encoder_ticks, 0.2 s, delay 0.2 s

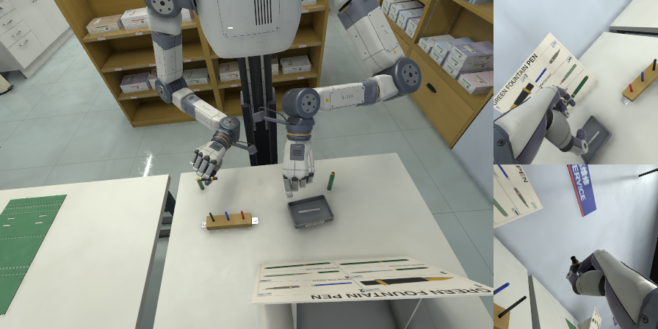R joints -12 20 -43 107 -92 -71 77, 437 -192 177, 69 -54 -49, 60 5 79, 0, tips 35 65 103, 21 42 63, 6 40 64, -10 38 59, -22 37 55. L joints 35 32 -62 118 17 -84 55, 468 73 186, -3 3 -100, -98 19 4, 35, tips 16 -14 111, 15 -84 120, 6 -43 74, -10 -40 66, -21 -39 60. Torso joints 908. Base. Camera 863 4 755, -64 -7 -76, 2 99 -11
1906,2279,1554,3264,1003,1243,2926,0,35,65,103,21,42,63,6,40,64,-10,38,59,-22,37,55,2441,2412,1344,3385,2238,1093,2676,35,16,-14,111,15,-84,120,6,-43,74,-10,-40,66,-21,-39,60,908,0,0,2048

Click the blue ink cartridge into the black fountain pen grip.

1823,2423,1665,3365,1116,1271,3026,0,30,80,84,20,42,63,6,40,64,-10,38,59,-22,37,55,2520,2275,1274,3251,2321,1188,2501,12,17,-29,106,17,-67,108,6,-43,75,-10,-40,66,-21,-39,59,908,0,0,2048
